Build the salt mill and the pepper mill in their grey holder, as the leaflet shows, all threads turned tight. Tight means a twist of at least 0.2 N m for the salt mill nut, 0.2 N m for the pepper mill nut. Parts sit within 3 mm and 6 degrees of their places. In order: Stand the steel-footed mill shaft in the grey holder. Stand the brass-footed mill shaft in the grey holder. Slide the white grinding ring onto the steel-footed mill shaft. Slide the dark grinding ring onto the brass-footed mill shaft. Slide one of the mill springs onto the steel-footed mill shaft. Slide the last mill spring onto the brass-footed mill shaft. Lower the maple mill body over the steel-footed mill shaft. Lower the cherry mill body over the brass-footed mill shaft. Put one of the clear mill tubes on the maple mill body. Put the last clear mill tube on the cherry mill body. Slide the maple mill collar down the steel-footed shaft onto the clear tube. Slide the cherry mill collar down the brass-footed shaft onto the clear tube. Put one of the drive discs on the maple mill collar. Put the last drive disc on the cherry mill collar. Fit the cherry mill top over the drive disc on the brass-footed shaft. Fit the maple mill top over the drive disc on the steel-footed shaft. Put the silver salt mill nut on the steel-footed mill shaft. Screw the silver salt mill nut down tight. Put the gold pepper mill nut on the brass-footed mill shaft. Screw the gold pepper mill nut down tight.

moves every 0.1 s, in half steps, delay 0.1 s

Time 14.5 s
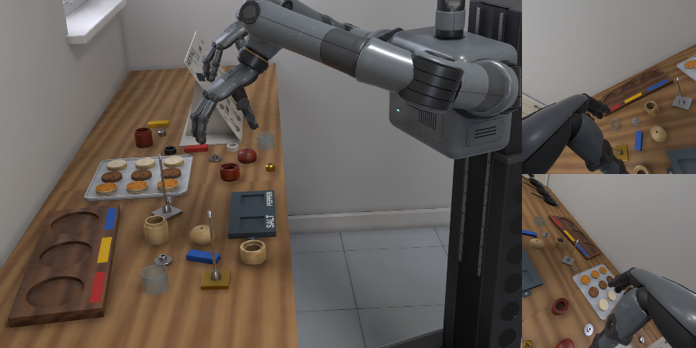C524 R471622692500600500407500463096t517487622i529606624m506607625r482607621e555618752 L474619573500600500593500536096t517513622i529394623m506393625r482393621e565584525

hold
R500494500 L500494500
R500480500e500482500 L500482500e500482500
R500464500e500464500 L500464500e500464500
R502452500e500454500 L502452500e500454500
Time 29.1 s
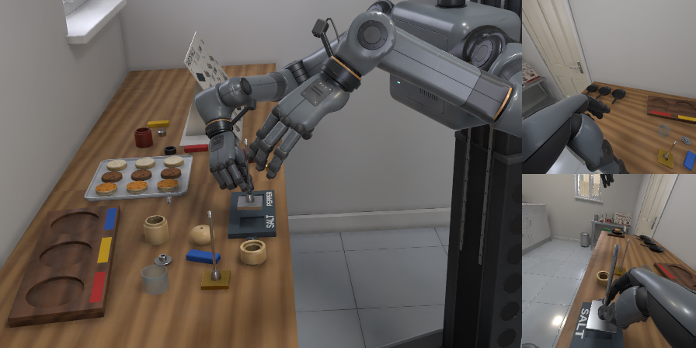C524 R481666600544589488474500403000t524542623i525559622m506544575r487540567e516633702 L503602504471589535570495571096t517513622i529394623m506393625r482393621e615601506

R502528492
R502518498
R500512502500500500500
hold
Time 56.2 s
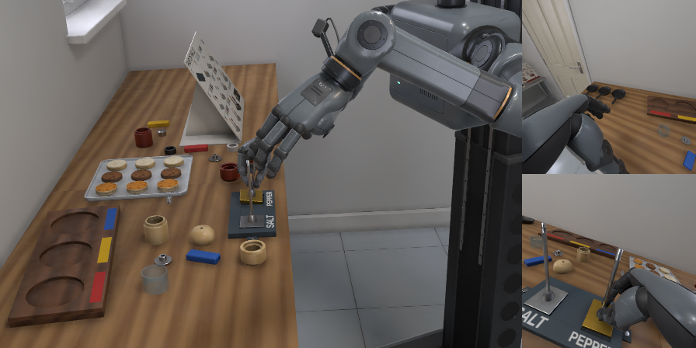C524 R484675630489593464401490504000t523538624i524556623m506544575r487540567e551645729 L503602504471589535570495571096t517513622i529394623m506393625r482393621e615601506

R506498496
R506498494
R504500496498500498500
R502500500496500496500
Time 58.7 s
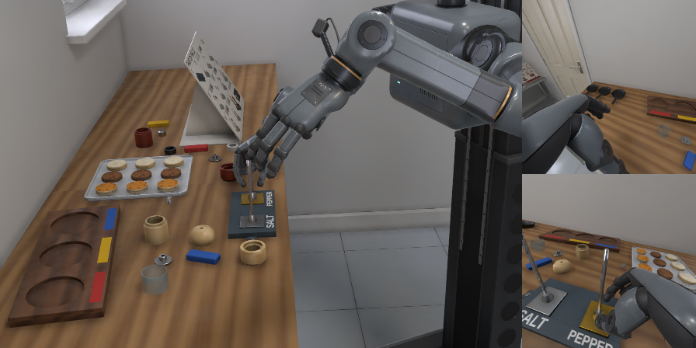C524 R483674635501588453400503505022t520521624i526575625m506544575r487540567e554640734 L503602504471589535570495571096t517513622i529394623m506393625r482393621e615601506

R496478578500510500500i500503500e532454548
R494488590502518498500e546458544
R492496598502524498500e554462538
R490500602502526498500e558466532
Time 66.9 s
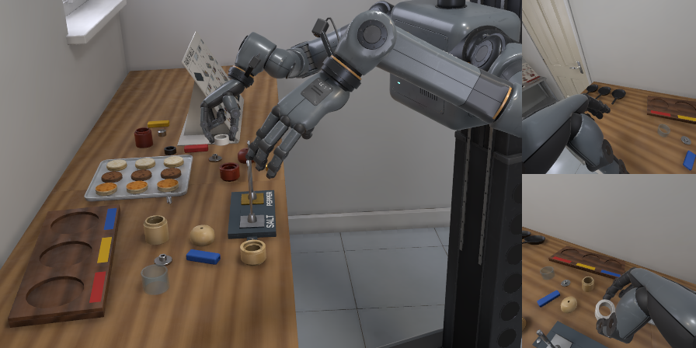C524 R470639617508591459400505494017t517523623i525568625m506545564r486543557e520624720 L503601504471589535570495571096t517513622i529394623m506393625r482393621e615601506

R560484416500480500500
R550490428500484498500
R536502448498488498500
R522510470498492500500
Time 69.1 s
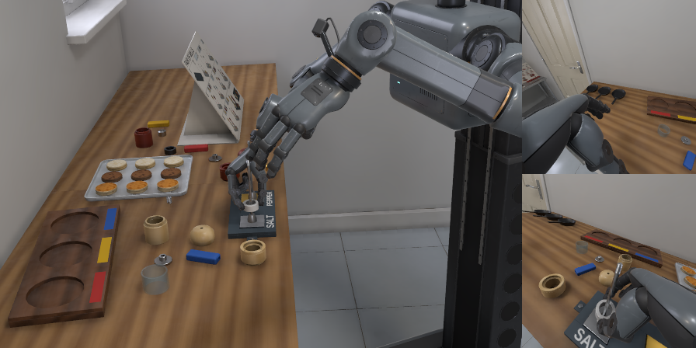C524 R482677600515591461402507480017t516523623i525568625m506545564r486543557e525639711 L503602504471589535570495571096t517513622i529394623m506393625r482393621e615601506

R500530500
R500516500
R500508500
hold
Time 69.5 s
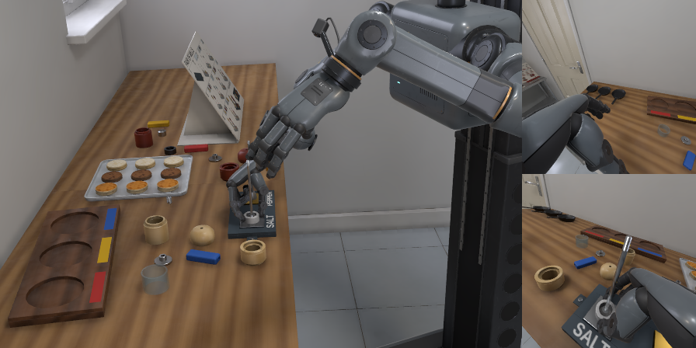C524 R482682600514591461402507480017t516523623i525568625m506545564r486543557e527641711 L503601504471589535570495571096t517513622i529394623m506393625r482393621e615601506

hold
R500502502t502509498i499491498
Rt501503499i500497499
Rt500499500i500501500
Rt500499500i500501500
Rt500498500i500502500
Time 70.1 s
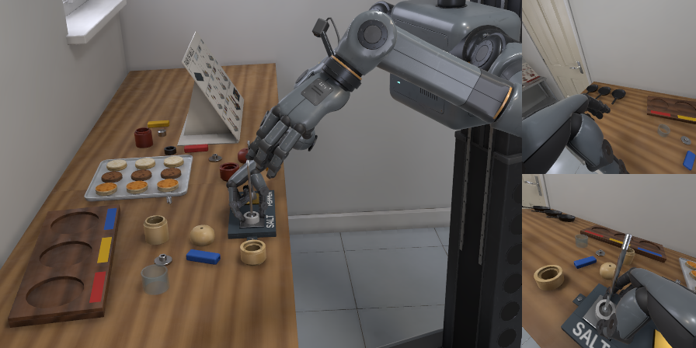C524 R482682600514591461402507480020t516521623i526569625m506545564r486543557e527641711 L503601504471589535570495571096t517513622i529394623m506393625r482393621e615601506

R500500500t500498500i500502500
R500490500t500494500i501507500m500500502r500499501
R500472502t500492500i501510500m500499505r500499505
R498442504t501496500i501507500m500500506r500497506e482478506
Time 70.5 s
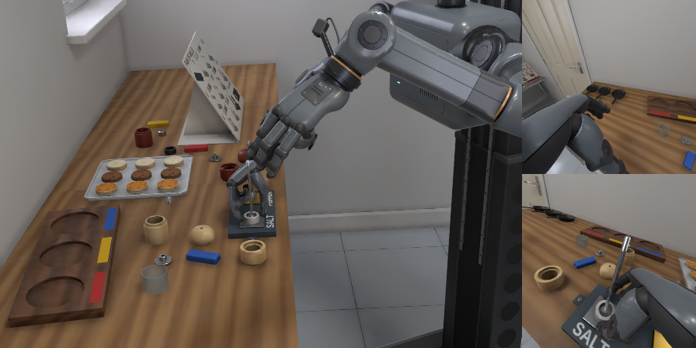C524 R482679600514591461402507480028t516516623i526576625m506544566r487542558e526640711 L503602504471589535570495571096t517513622i529394623m506393625r482393621e615601506

R498416506i500503500m500500506r500498507e474468506
R498400506m500500506r500499505e470464504
R498396504i500499500e470464498
R498392504r500500502e470462494
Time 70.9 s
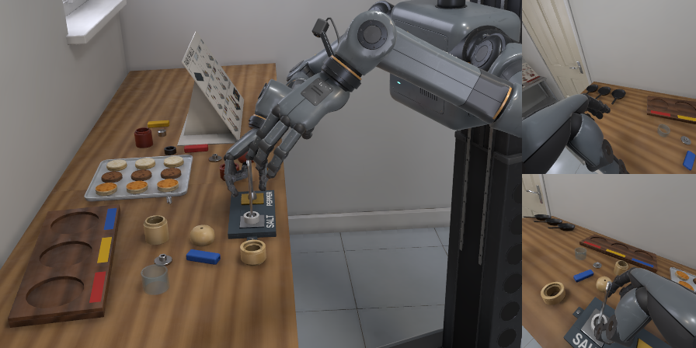C524 R482659601514591460402506480031t517514623i526579625m506544573r487540566e520633712 L503601504471589535570495571096t517513622i529394623m506393625r482393621e615601506

R496398508502502500500m500500501e472464496
R484422522502508500500e480468504
R470448542500514500500m500500501
R456478564500520500500
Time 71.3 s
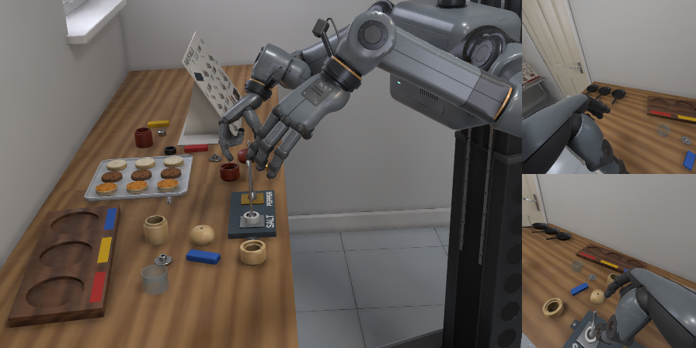C524 R478642606511591460401506486030t517514623i526578625m506544575r487540567e517626714 L503602504471589535570495571096t517513622i529394623m506393625r482393621e615601506

R444502580500526500500
R438512586500530500500
R438514588500530500500
R440514586500530500500e526486542
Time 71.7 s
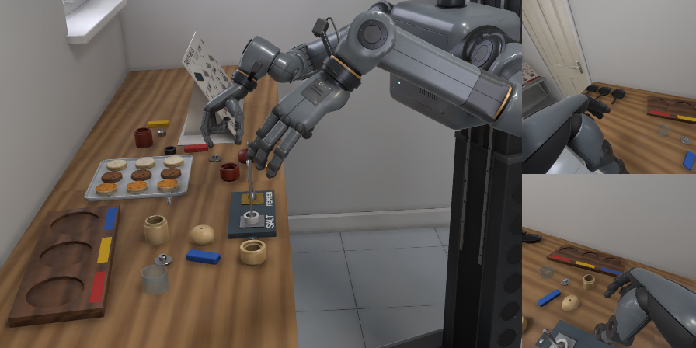C524 R465643624503591458400507507030t517514623i526578625m506544575r487540567e523624723 L503601504471589535570495571096t517513622i529394623m506393625r482393621e615601506

R440514586500530500500e524484536
R438514586500530500500e522486530
R438514586500530502500
R440514588502530502500
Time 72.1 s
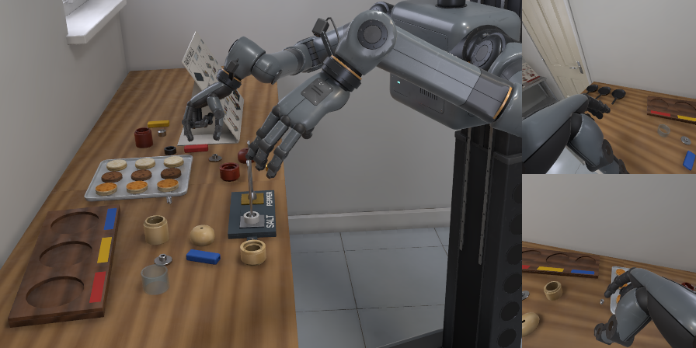C524 R450646645493591458405507531030t517514623i526578625m506544575r487540567e527621730 L503601504471589535570495571096t517513622i529394623m506393625r482393621e615601506

R440514588502530500500
R444512586500530500500
R454512586500530500500e512490516
R484512588502530502500
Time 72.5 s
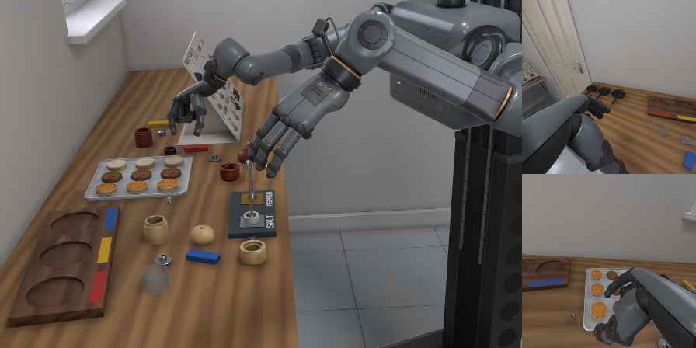C524 R439649662485591461413507549030t517514623i526578625m506544575r487540567e530620734 L503602504471589535570495571096t517513622i529394623m506393625r482393621e615601506

R514514588502532502500
R528518588500532500500
R526522588500530500500
R506534588502530500500e538496524
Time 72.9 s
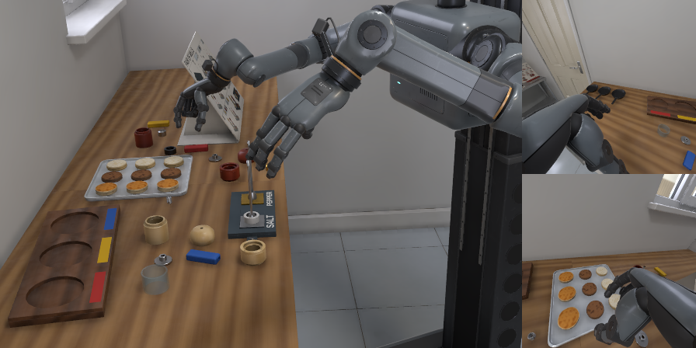C524 R443653681476591465427507568030t517514623i526578625m506544575r487540567e540619741 L503601504471589535570495571096t517513622i529394623m506393625r482393621e615601506

R482542586502530500500e520502510
R468548584500530500500e508510500
R462550586500530500500
R462550586500530500500
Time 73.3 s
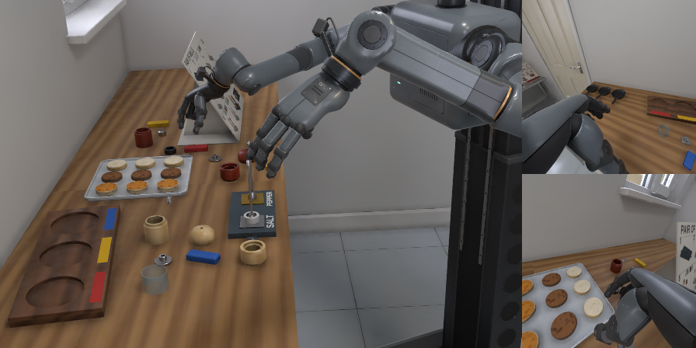C524 R437662700469591472444507582030t517514623i526578625m506544575r487540567e543620742 L503602504471589535570495571096t517513622i529394623m506393625r482393621e615601506

R464548584502530500500
R464546580502528500500
R466546576500526502500e484516482
R474540556500520502500e486512486
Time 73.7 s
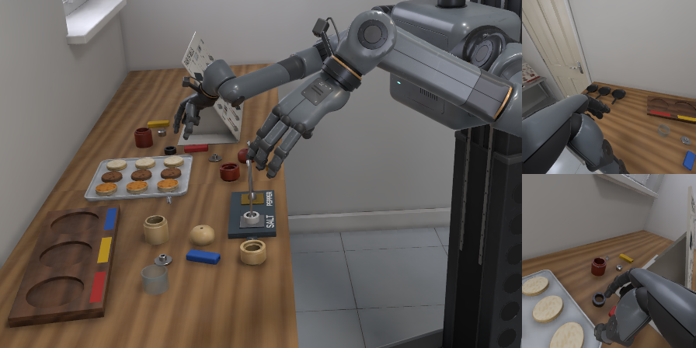C524 R428673718464591479462507592030t517514623i526578625m506544575r487540567e541625738 L503601504471589535570495571096t517513622i529394623m506393625r482393621e615601506

R484530536502514500500
R494518516
R498508504
hold
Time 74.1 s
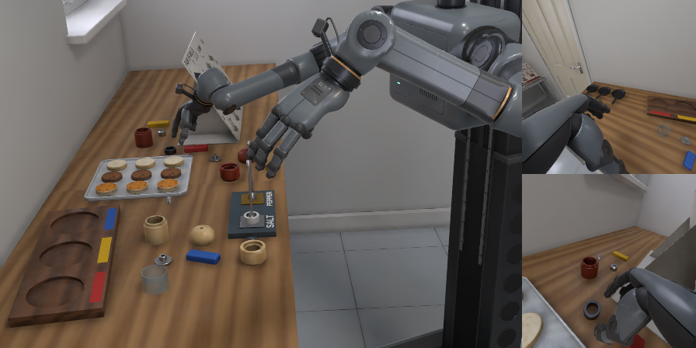C524 R426677723462591482468506594030t517514623i526578625m506544575r487540567e539626737 L503601504471589535570495571096t517513622i529394623m506393625r482393621e615601506

hold
hold
R492506498
R484512498
R476518496
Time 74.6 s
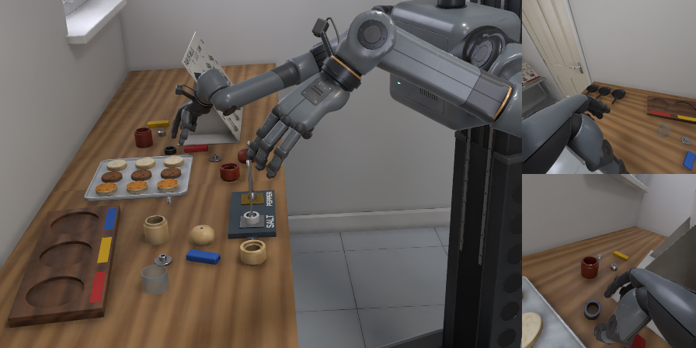C524 R425678723462591482468506595030t517514623i526578625m506544575r487540567e537627735 L503601504471589535570495571096t517513622i529394623m506393625r482393621e615601506

R470522494
R478526496
R488524498
R496520498
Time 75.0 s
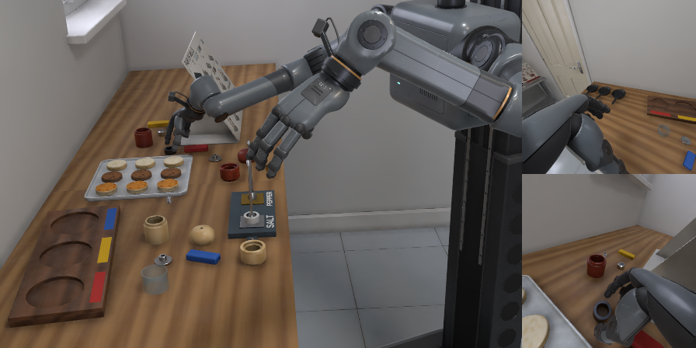C524 R420683722463591482468506594030t517514623i526578625m506544575r487540567e534630730 L503602504471589535570495571096t517513622i529394623m506393625r482393621e615601506

R500512498
R500506500
hold
hold
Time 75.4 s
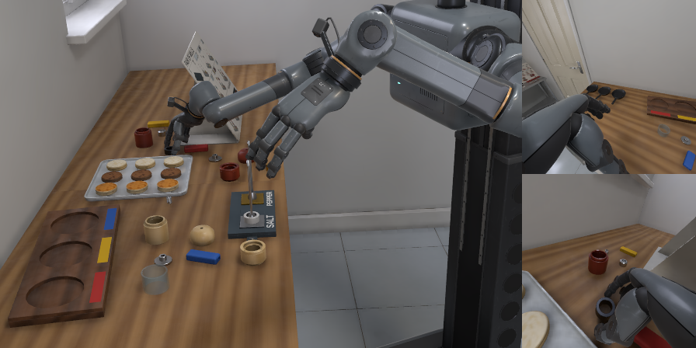C524 R419686722462591482468506594030t517514623i526578625m506544575r487540567e533631730 L503601504471589535570495571096t517513622i529394623m506393625r482393621e615601506

Rt500503500i500497500
Rt500505500i500495500
hold
Rt500504500i500495500
Rt500504500i500495500
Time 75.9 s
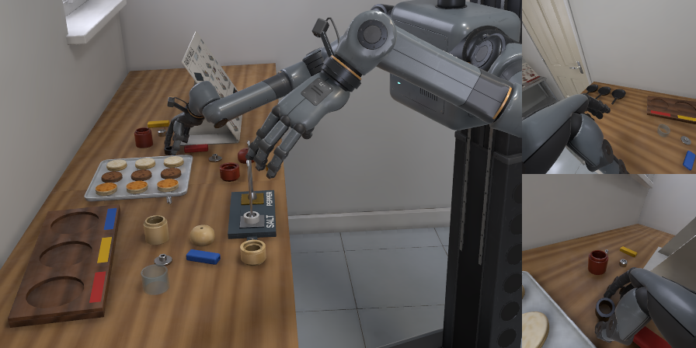C524 R419686722462591482468506594024t517518623i526573625m506544575r487540567e534631730 L503601504471589535570495571096t517513622i529394623m506393625r482393621e615601506

Ri500495500
Rt499504500i499495500
Rt499500500i500499500
Rt500504499i500495498m500500499r500500499
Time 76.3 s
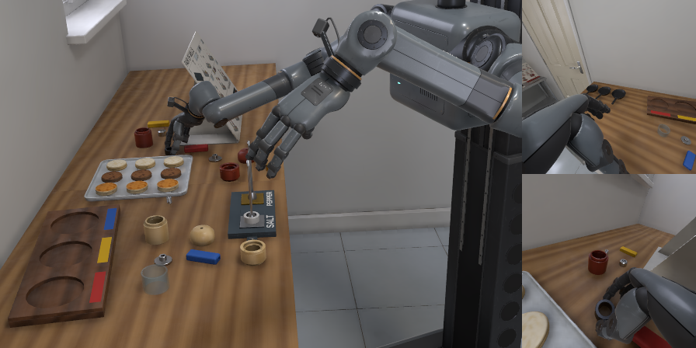C524 R419685722462591482468506594020t517520624i526569625m506544575r487540567e534631730 L503601504471589535570495571096t517513622i529394623m506393625r482393621e615601506

Rt500509498i499491497m500500497r500500497
Rt501512498i499489497
Rm500500497r500500497
Ri499490498m500500497r500500497
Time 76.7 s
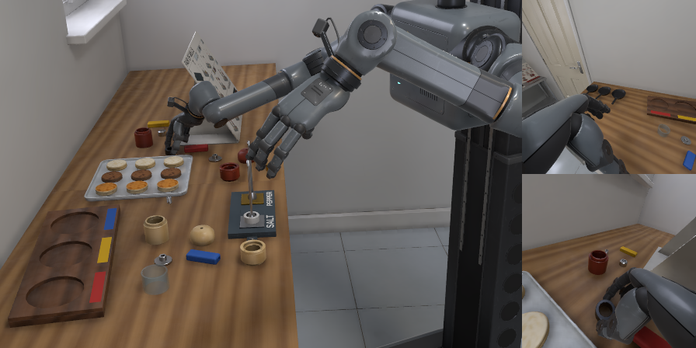C524 R419685722462591482468506594018t517521623i525568624m506544572r487540564e533631730 L503602504471589535570495571096t517513622i529394623m506393625r482393621e615601506

Rm500500497r500500497
Rm500500497r500500497
Rm500500497r500500497
R500496500
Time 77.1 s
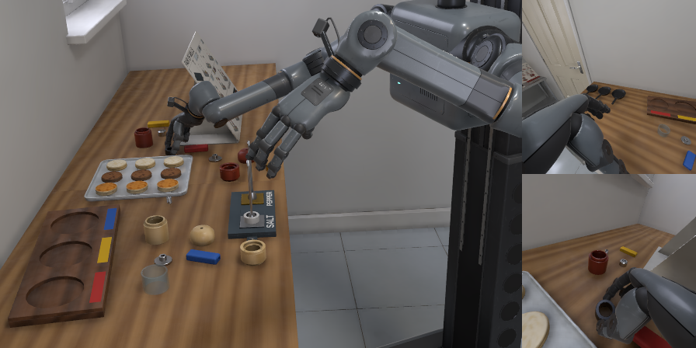C524 R419685722462591482468506594018t517521623i525568625m506544569r487540560e533631730 L503601504471589535570495571096t517513622i529394623m506393625r482393621e615601506

R500492500m500500497r500501498
R502478498500498502500
R504464494500494502500t502507499i499493498m500500497r500501499
R512450482500486500500t502504500i499496499r500501499e512474526
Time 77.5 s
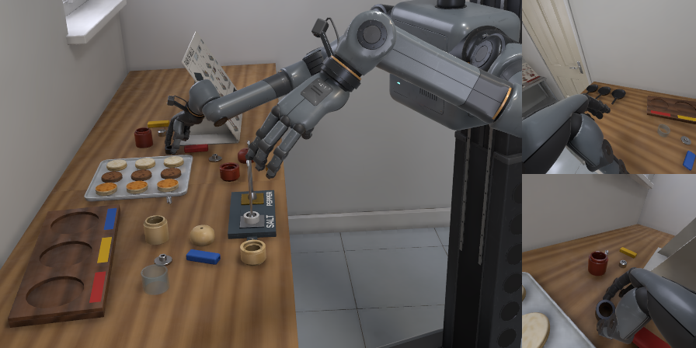C524 R420682722462591481467506594018t516522623i525568625m506544565r487541558e534629731 L503602504471589535570495571096t517513622i529394623m506393625r482393621e615601506

R522442470500478498500t502506499i499495499m500501500r500501500e520466534
R528436460498470500500t502507499i499493499r500501500e526464538
R532434452498464500500t502509498i499492498e528460540
R534434450500462500500t502510498i499490497m500500499r500501499e526458536
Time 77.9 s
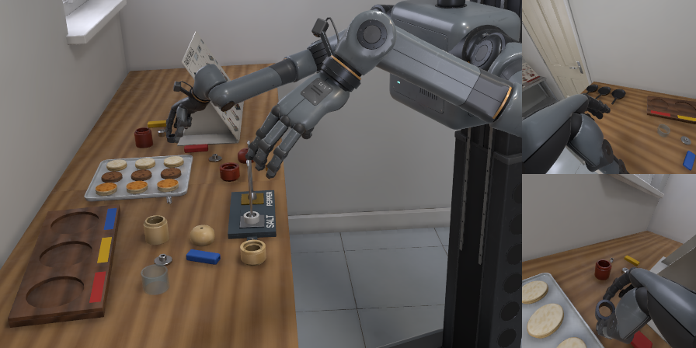C524 R425670714466591474450506587019t517521623i525568625m506545565r487542558e540622739 L503601504471589535570495571096t517513622i529394623m506393625r482393621e615601506

R532432450500462500500t502511498i499489497e524456532
R532432450498462500500e520454528
R532432450498462498500e518454524
R532432450500462500500e516456520
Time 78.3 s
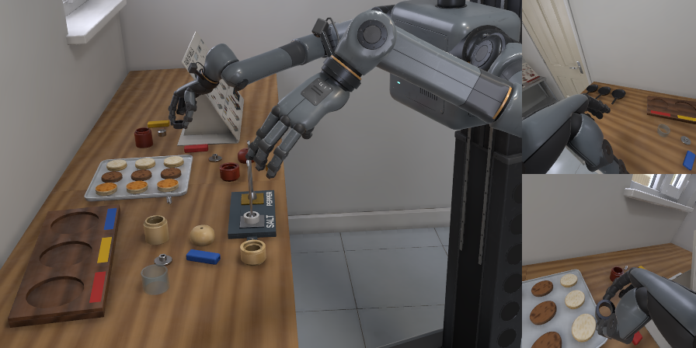C524 R432656703475591466428506569018t517522623i525568625m506545564r486543557e544612746 L503602504471589535570495571096t517513622i529394623m506393625r482393621e615601506

R534434450500462500500e514458516
R534440446500464500500
R536448444500464500500
R540464438498462498500
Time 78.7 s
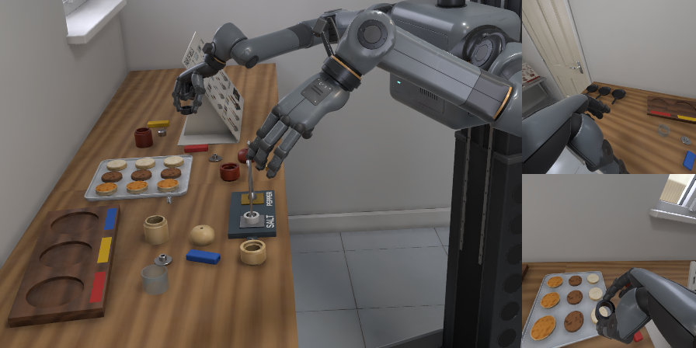C524 R440642691484591461412505547018t517522623i525568625m506545564r486543557e547605748 L503601504471589535570495571096t517513622i529394623m506393625r482393621e615601506

R542480432498462498500
R546490428500462500500e502492502
R548492426500462500500e500490502
R548494424498462500500e496492500
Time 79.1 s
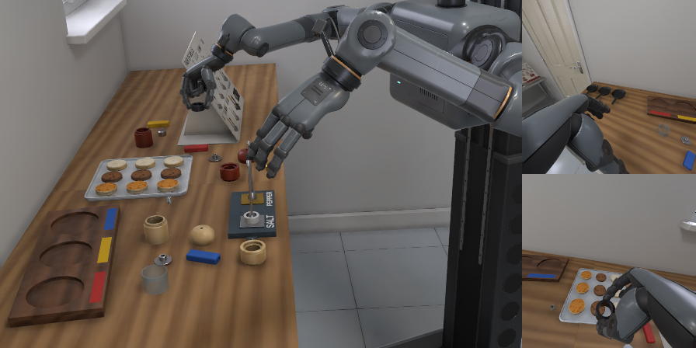C524 R450639676497591458402506520018t517522623i525568625m506545564r486543557e547603749 L503602504471589535570495571096t517513622i529394623m506393625r482393621e615601506

R546494424498464500500
R546494424500464500500
R548496426500462500500
R548496424500462500500
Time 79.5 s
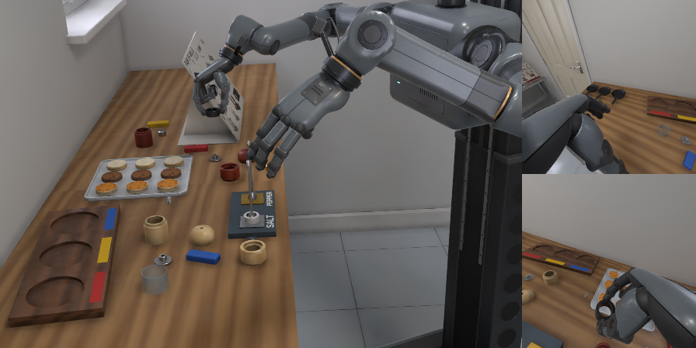C524 R461637660508591459400506493018t517522623i525568625m506545564r486543557e544602748 L503601504471589535570495571096t517513622i529394623m506393625r482393621e615601506

R548494424498462498500
R548494424498464498500
R548494424500464500500
R546496426500464500500
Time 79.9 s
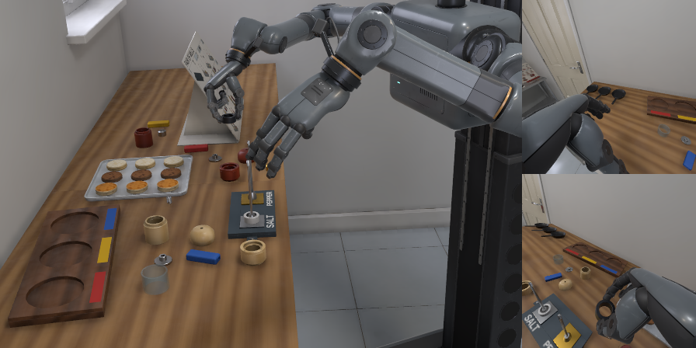C524 R472637643520591463406506466018t517522623i525568625m506545564r486543557e537603744 L503601504471589535570495571096t517513622i529394623m506393625r482393621e615601506

R542498432498466500500
R532506448498474500500
R522512466500484500500
R510514486
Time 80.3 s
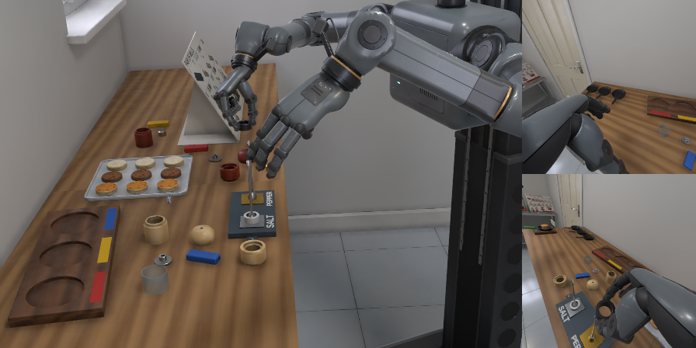C524 R481637631527591468416506446018t517522623i525568625m506545564r486543557e531607739 L503602504471589535570495571096t517513622i529394623m506393625r482393621e615601506

R504512496
R500506500498500500500
hold
hold
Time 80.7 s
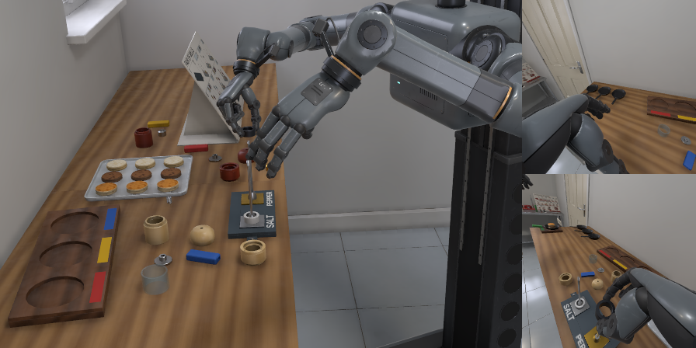C524 R481639629528591468417506444018t517522623i525568625m506545564r486543557e531609738 L503601504471589535570495571096t517513622i529394623m506393625r482393621e615601506

hold
R500500502
hold
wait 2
R500506500502500500500
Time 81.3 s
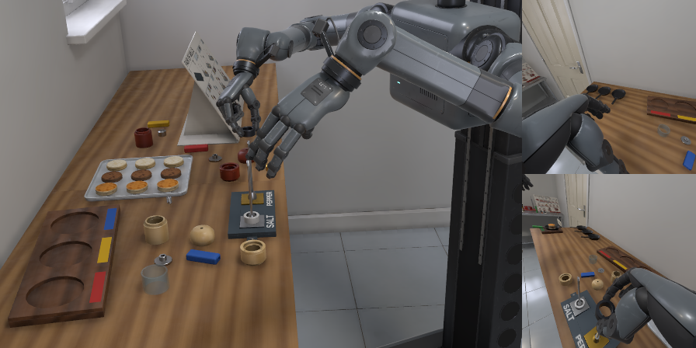C524 R481639630528591468417505444018t517522623i525568625m506545564r486543557e531608739 L503601504471589535570495571096t517513622i529394623m506393625r482393621e615601506

R500516500
R500536500502500498500
R502556500
R500578500
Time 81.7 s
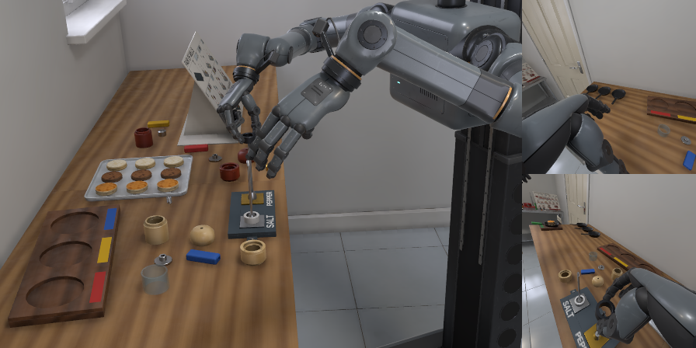C524 R481647630528591469417507444018t517522623i525568625m506545564r486543557e531611738 L503602504471589535570495571096t517513622i529394623m506393625r482393621e615601506

R500596500
R502602500
R502602500
R500592500
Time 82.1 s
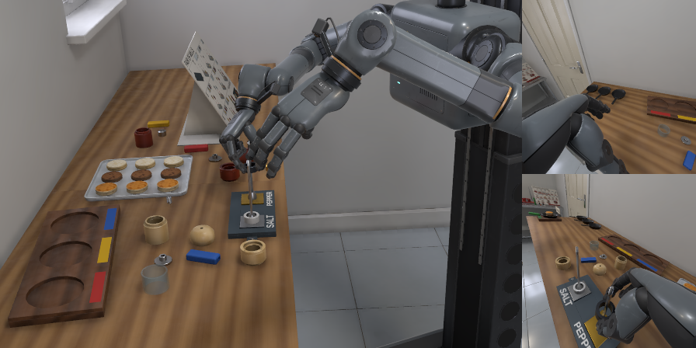C524 R481668630529591469417507444018t517522623i525568625m506545564r486543557e535621736 L503601504471589535570495571096t517513622i529394623m506393625r482393621e615601506

R500576500
R500554500
R502534502
R502518500
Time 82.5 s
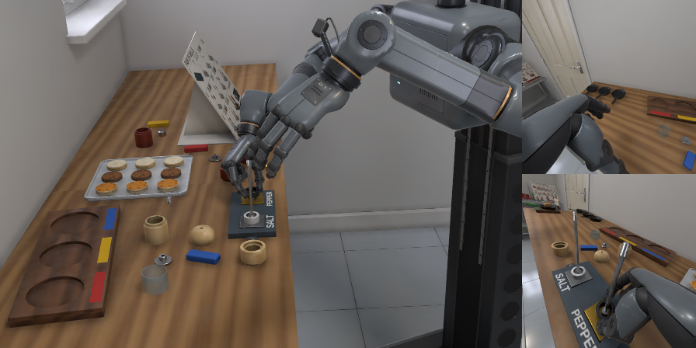C524 R482681629528591469417507444018t517522623i525568625m506545564r486543557e537627734 L503602504471589535570495571096t517513622i529394623m506393625r482393621e615601506

R500508500
hold
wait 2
R500504502t501506499i499495499
R500506502t500501500i500501500
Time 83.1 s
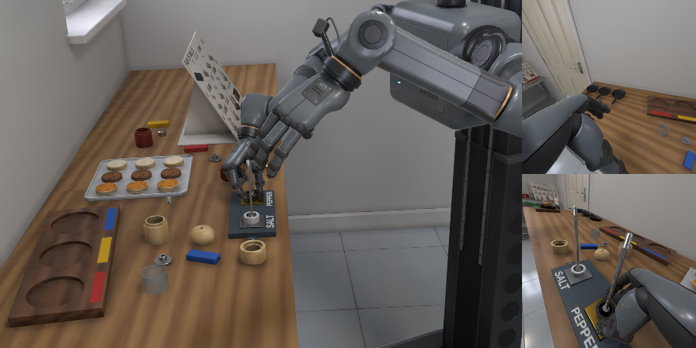C524 R481682629528591469417506444019t517521623i525568625m506545564r486543557e537628734 L503601504471589535570495571096t517513622i529394623m506393625r482393621e615601506

Rt500499500
R502504500t500498500i500502500
Rt500497500i500502500
R500504502t500497500i500503500
R496498506t500493500i501510500m500499504r500499504
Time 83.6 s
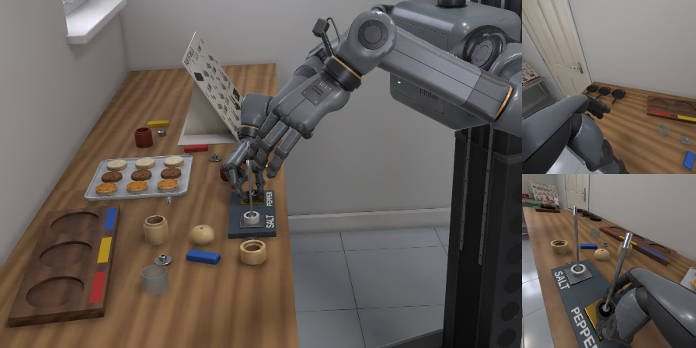C524 R481682629528591469417506444022t517519623i526569624m506545564r486543557e537628734 L503601504471589535570495571096t517513622i529394623m506393625r482393621e615601506

R490488512t499492500i501512500m500500506r500499505
R474476522500502500500t499496500i501510500m500500506r500499505
R458470530500504500500t500501500i500502500m500500506r500499505
R438474532500512500500i500498500m500499505r500499504
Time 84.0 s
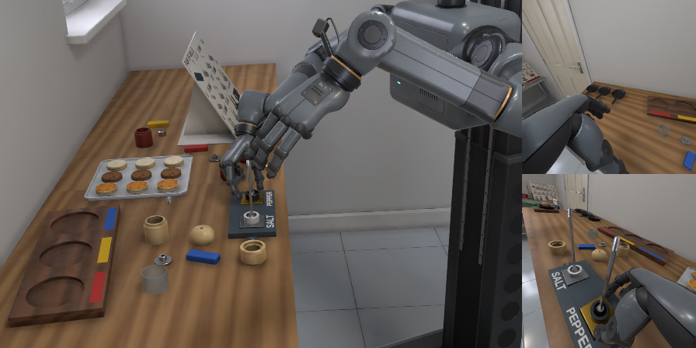C524 R477679633528591469417507445034t517512623i527581625m506544570r487542562e536624736 L503602504471589535570495571096t517513622i529394623m506393625r482393621e615601506

R420482526500520498500r500499504
R408492518502526498500m500500502
R398496514502532498500
R398498512500532500500
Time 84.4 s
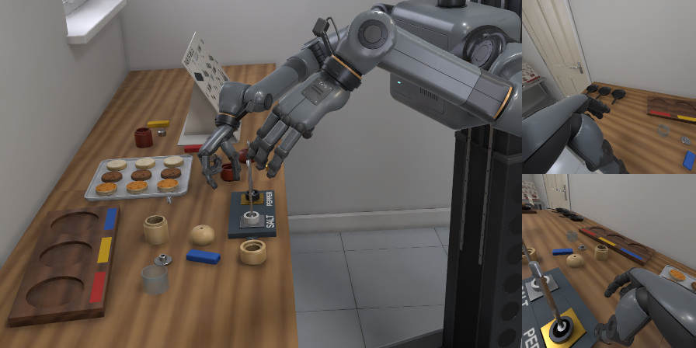C524 R459675638524591465409508459030t517515623i526578625m506544574r487540566e530625731 L503601504471589535570495571096t517513622i529394623m506393625r482393621e615601506

R398500512500532500500
R404500512502532500500
R412502510502530500500
R434506506500522500500
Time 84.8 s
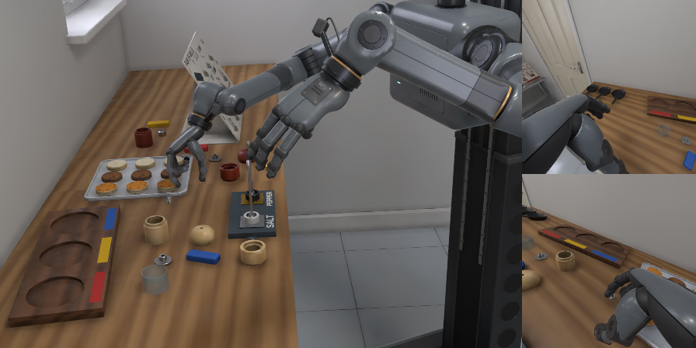C524 R437675641516591461402509481030t517515623i526578625m506544575r487540567e523628721 L503601504471589535570495571096t517513622i529394623m506393625r482393621e615601506

R458510504500514500500
R480510502
hold
R502502500
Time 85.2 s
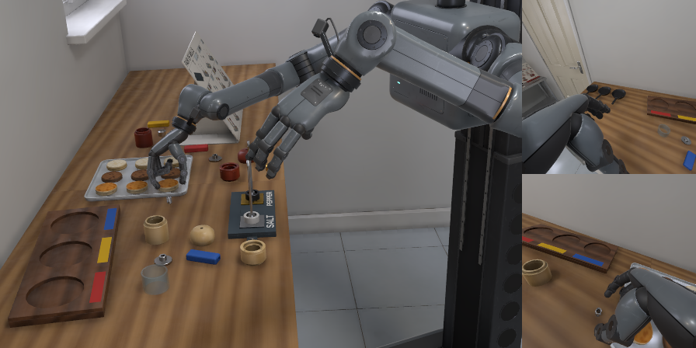C524 R429677641513590459401510490030t517515623i526578625m506544575r487540567e521629717 L503602504471589535570495571096t517513622i529394623m506393625r482393621e615601506

hold
hold
hold
R498512494t500505500i500495500
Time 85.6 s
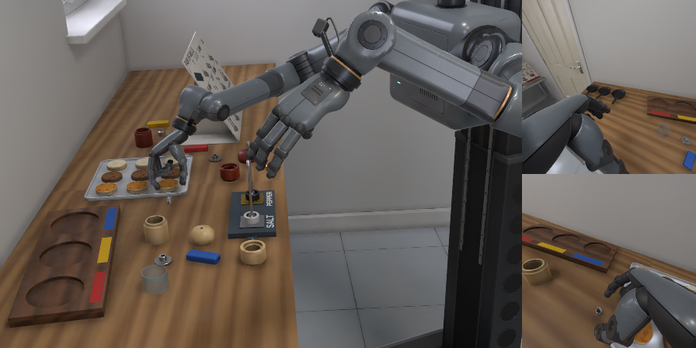C524 R429677641513590459401509490030t517515623i526578625m506544575r487540567e521629717 L503602504471589535570495571096t517513622i529394623m506393625r482393621e615601506

R496524488t500510500i499489500
R496532488t500503500i500497500
R496534490e498508486
R498530494500502502500t500503500i500497500e498506492
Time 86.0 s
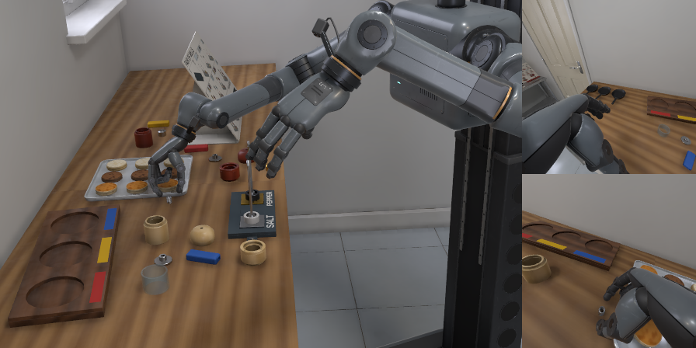C524 R428683639513591459401510490022t517520623i526573625m506544575r487540567e520631714 L503602504471589535570495571096t517513622i529394623m506393625r482393621e615601506

R500518496t500503500i500496500e500506496
R502510500500500500500t500504500e502504498
R502502500t500501500
Rt500504499i500496499m500500499r500500499
